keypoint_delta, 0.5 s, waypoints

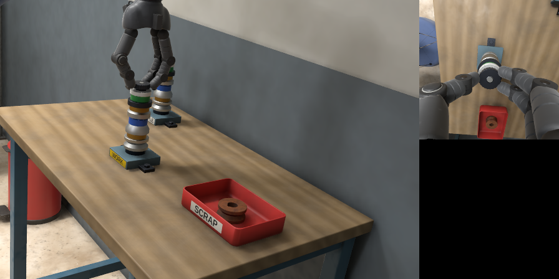R -115 297 1130, 0 100 0, 78 0 63, 30, tips 0 -27 176, 15 24 178, -15 26 178. Camera 497, 5 35 94, 99 -14 0

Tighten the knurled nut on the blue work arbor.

R501501500503501487497500515t500496500i500504500m500504500
